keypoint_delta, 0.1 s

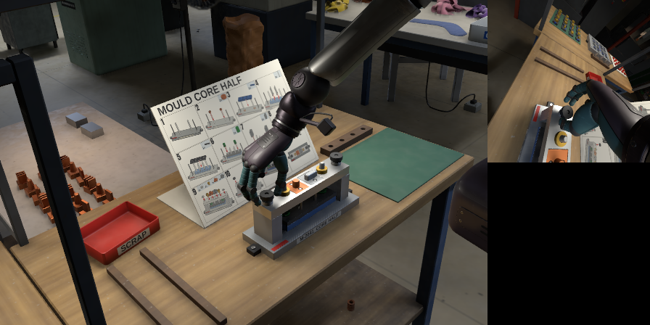R 15 573 852, 1 100 1, -90 1 -43, 34, tips 15 22 124, 23 72 126, 7 71 125, -10 40 66, -21 39 60. Base. Camera 702, -3 50 86, 100 6 0

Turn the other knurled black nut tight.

R501500505474500516519499479t500500499i500500500m500500500r500500499l500500500 B500500500
